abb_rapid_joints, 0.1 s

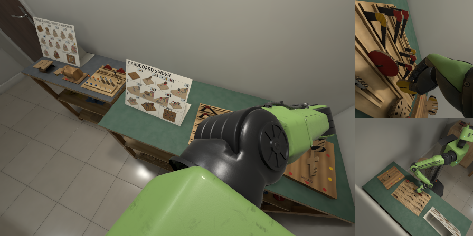R joints -56 53 123 -102 91, 56 -477 105, -60 -23 -77, 35 -94 1, 2, tips 15 38 124, 24 54 125, 6 55 125, -10 42 56. Torso joints 827. Base. Head -52 58. Camera 92 -54 767, 33 -42 -85, -79 -62 0
MoveAbsJ [-55.6,52.9,122.7,-102.2,91.3], vmax, fine, tool0;
g_MoveTo 1.5;
Set_thumb [14.7,38.0,124.1];
Set_index [24.1,54.1,125.3];
Set_middle [6.2,55.0,125.0];
Set_ring [-10.0,42.2,56.4];
Set_torso [826.5];
Set_base [0.0,0.0,0.0];
Set_head [-52.0,58.0];

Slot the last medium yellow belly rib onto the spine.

MoveAbsJ [-55.0,52.4,121.8,-101.5,90.7], vmax, fine, tool0;
g_MoveTo 0.6;
Set_thumb [15.9,49.8,120.8];
Set_index [21.8,47.9,122.7];
Set_middle [6.3,50.5,122.9];
Set_ring [-10.0,42.8,55.7];
Set_torso [854.7];
Set_head [-51.9,58.0];
